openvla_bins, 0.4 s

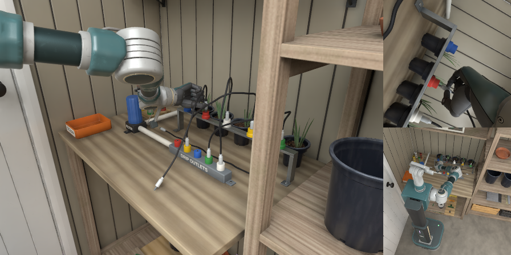R 61 -82 990, 97 24 1, 10 -42 90, 0, tips 18 38 105, 18 57 108, 7 45 63, -10 43 56, -22 42 51. Base. Camera 480, -2 -91 -41

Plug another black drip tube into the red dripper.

128 133 128 128 128 128 1 128 128 128 128 128 127 128 128 128 128 128 128 128 128 128 128 128 128
